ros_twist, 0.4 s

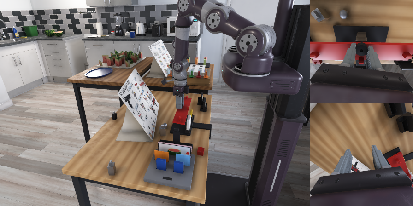R 408 -277 181, 0 1 -100, -92 40 0, 52. L 349 0 124, -1 -1 -100, -17 -99 1, 30. Base. Camera 205 971 607, 26 -86 -43, -96 -27 -3

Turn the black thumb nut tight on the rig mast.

right_twist: {linear: {x: 0.000, y: 0.001, z: 0.000}, angular: {x: 0.00, y: 0.00, z: 0.00}}
right_gripper: {position: 0.052}
left_twist: {linear: {x: -0.004, y: 0.006, z: 0.006}, angular: {x: 0.02, y: 0.06, z: 0.66}}
left_gripper: {position: 0.045}
cmd_vel: {linear: {x: 0.000, y: 0.000}, angular: {z: 0.000}}
